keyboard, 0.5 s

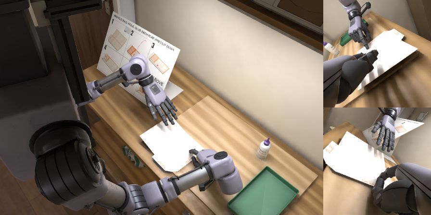R 142 1036 616, -13 95 28, -30 -30 90, 0, tips 33 78 94, 27 111 121, 5 41 64, -11 37 58, -27 36 55. L -36 988 850, 0 100 0, -67 0 74, 29, tips 56 -104 74, 30 -143 97, 5 -153 102, -20 -145 98, -44 -120 88. Base. Camera 1033, 0 75 66, 100 0 0

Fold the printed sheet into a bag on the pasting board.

R> d18 s10
